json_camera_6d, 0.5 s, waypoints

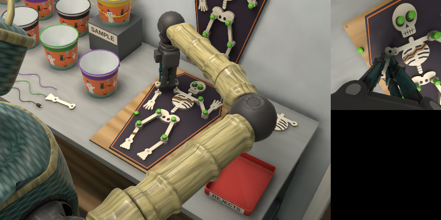R 6 -107 1534, -6 72 70, 24 69 -69, 11. Camera 1057, 5 -71 -70
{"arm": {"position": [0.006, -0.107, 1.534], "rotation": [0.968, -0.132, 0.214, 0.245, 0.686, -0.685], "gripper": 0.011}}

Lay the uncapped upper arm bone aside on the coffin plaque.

{"arm": {"position": [-0.001, -0.106, 1.573], "rotation": [0.971, -0.129, 0.203, 0.236, 0.687, -0.687], "gripper": 0.028}}
